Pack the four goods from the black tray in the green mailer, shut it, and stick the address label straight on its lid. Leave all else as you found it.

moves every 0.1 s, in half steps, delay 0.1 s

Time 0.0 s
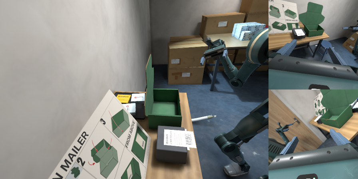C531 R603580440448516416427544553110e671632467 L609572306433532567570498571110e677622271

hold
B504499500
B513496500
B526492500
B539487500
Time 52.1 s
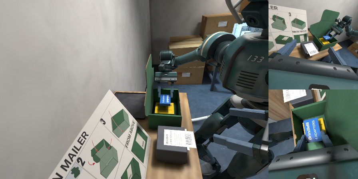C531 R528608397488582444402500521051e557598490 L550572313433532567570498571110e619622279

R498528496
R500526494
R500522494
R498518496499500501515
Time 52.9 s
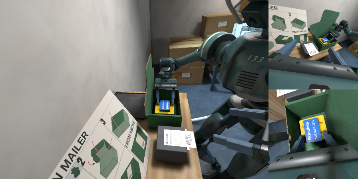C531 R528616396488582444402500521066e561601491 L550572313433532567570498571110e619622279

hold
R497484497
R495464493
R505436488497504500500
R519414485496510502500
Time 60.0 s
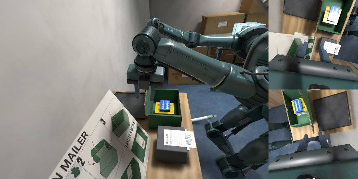C531 R520578445492592462402500521031e589559485 L501574352494597524598511481041e571551323

R499546480 L503546518499504489500
R499536486 L502542513498502490494
R499518492 L501534508498500493500
R500508497 L502524507498500493500
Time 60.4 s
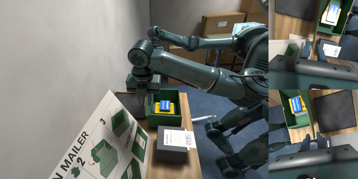C531 R519587442492592462402500521022e589565486 L502584356502597523598503479022e570554328

L502514504
hold
hold
R500498500500500500478 L500498500500500500478
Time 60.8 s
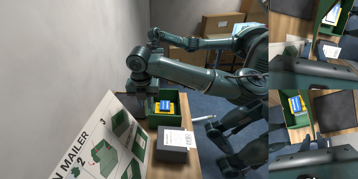C531 R519588441492592462402500521022e589566486 L502587357505597522598500479022e569555330

hold
hold
hold
hold
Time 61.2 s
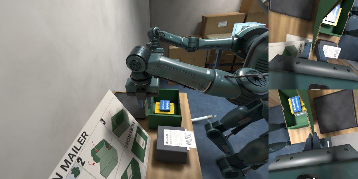C531 R519588441492592462402500521003e589566486 L502587357505597522598500479022e569555330

hold
hold
hold
R501500499500502500500
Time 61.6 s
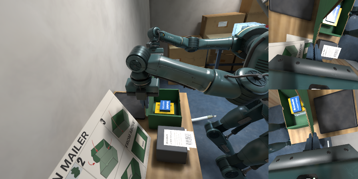C531 R519588441492592462402500521002e589566486 L502587357505597522598500479002e569555330

R504500498500506500500 L503500500500494500500
R507500498500512500500 L507500498500488500500
R514500496500522500500 L513502498501478501500
R519500493499530501500 L518502497501470501500
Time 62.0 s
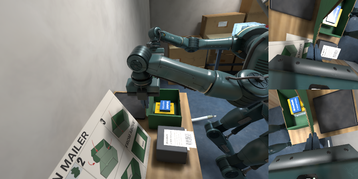C531 R520588441490592462403500525002e590566487 L502587357504597522599500483002e570556328

R522500490499534501500 L523502499501464501500
R523500489499536499500 L523502501500462500500
R522500487499538499500 L521502503500462500500
R520500486497538500500 L521502503500462500500
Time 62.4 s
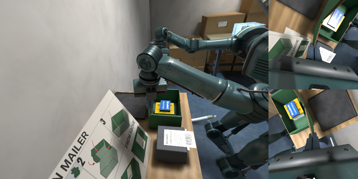C531 R524588439481592466412499547002e593570493 L506587356497597523600501507002e572561318

R519502485499538501500 L520502504501462501500
R519500482500538500500 L522502506501462501500
R516502482499538499500 L520502507501462501500
R514502481499536499500e498510493 L519502509500462500500
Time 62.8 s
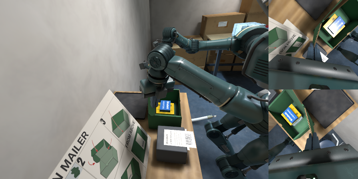C531 R528588437471592473428498569002e595572496 L511587357490597522594502534002e575565311

R514502481499536499500 L518502510500462500500
R514502478499536499500 L518504510501462501500
R513502477497538500500 L519504512501464501500e504514493
R510502477499538499500 L516504512501464501500e504516496
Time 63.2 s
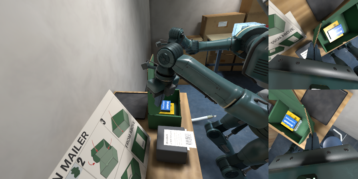C531 R532588433463591481449498586002e594573495 L515587359484597519581502558002e577566308

R508502475499536499500 L515502513503462500500
R508502475499536499500 L514502515503462500500
R507504474497536500500e487488475 L512502516501462501500e499496499
R504502474497536500500e486476477 L512504516501462501500e500486497
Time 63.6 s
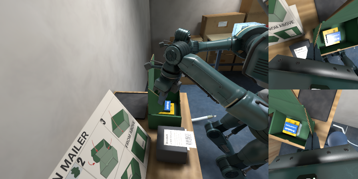C531 R534588428458590491475498597002e592573490 L518587362479597515563501578002e577568308

R503502476497536497500e486468477 L511504518501462501500e499488501
R501502474497536497500e486464474 L511504518501464501500
R501504474497536500500e487468472 L508504518501464501500
R501506474497534503500e488470471 L509506516503464505500e499494501
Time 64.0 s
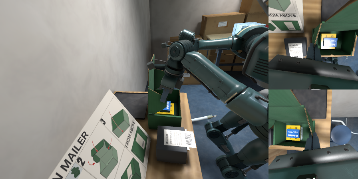C531 R534588424456590502502498600002e589567485 L520587366475596510539501592002e577567308

R504510477498530509500e492482479 L512510513505468510500e506490487
R510516480500524516500e495486488 L518514510507476517500
R515520484500514521500e500488500 L519520503507484522500
R518526489503506524500e502498507 L520522499507492528500
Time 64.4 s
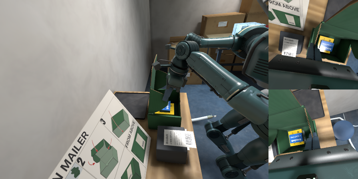C531 R535590419450586513525500597002e587562481 L523589369466594507518499598002e578566306

R518528492504502525500e501510508 L520524496507498528500
R518528495504500525500 L520526496507500528500
R517530496504500525500e500504506 L518526497505500528500
R514530496504498525500e500492503 L515526498504500525500
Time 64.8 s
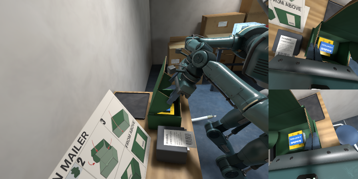C531 R539595418434573518528501596002e588562482 L527593368447584510514497599002e584571297

R511524496503498518500e500488500 L511520499504500520500
R508518497501498511500e500488500 L508516499502502513500
R504512498499498504500e500494497 L503508500500502506500
L501504501
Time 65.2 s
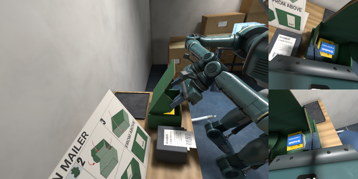C531 R541599417423560520527503596002e588560481 L530597368433573513514496599002e590575292

hold
hold
L499502501499500499516
hold
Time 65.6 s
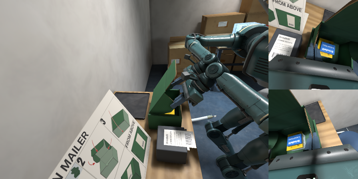C531 R541599417422559520527503596002e588559481 L530598368432572513515496599002e590574291

hold
hold
L501498499499500499505
L510488498
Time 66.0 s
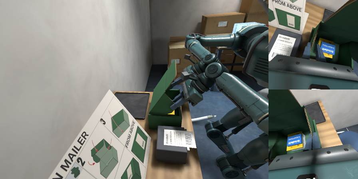C531 R541599417422559520527503596002e588559481 L530598368433573512515497599018e590574292

L522474496500502500507
L538458493497506500500
L546448490493512499504
L542446492486520498500
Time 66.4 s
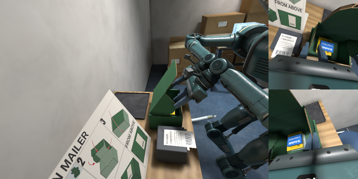C531 R541599417422559520526503596002e588559481 L534593367433573513516498599030e591572290

L532450494480528498505
L525448496477532499500
L521440497477532499505
L517432502479532500500
